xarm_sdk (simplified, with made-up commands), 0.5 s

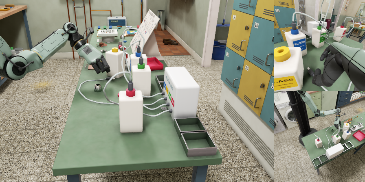R 647 171 64, 46 2 -89, 10 -99 3, 21, tips 22 28 128, 23 84 130, 8 52 89, -13 48 80. Camera 293 -928 516, 39 81 -45, 90 -44 0
arm.set_servo_cartesian([647.1, 171.0, 63.7, 178.0, -27.6, 6.9])
arm.set_gripper_position(155)
arm.move_thumb(22.4, 28.0, 128.4)
arm.move_index(22.7, 84.2, 130.2)
arm.move_middle(8.2, 51.9, 89.5)
arm.move_ring(-13.4, 48.3, 79.6)

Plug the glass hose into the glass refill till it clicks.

arm.set_servo_cartesian([647.5, 171.6, 46.6, 180.5, -30.1, 2.9])
arm.set_gripper_position(157)
arm.move_thumb(22.5, 28.1, 128.4)
arm.move_index(22.2, 83.5, 130.2)
arm.move_middle(8.2, 52.0, 89.6)
arm.move_ring(-13.5, 48.3, 79.7)
